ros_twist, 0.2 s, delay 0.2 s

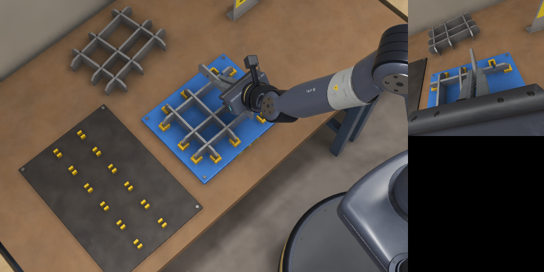R 538 254 959, 80 14 -58, 17 -99 -1, 6. Base. Camera -48 672 2209, 35 -22 -91, -54 -84 -1

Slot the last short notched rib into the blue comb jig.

twist: {linear: {x: 0.005, y: -0.045, z: -0.029}, angular: {x: 0.00, y: 0.00, z: 0.00}}
gripper: {position: 0.000}
cmd_vel: {linear: {x: 0.000, y: 0.000}, angular: {z: 0.00}}
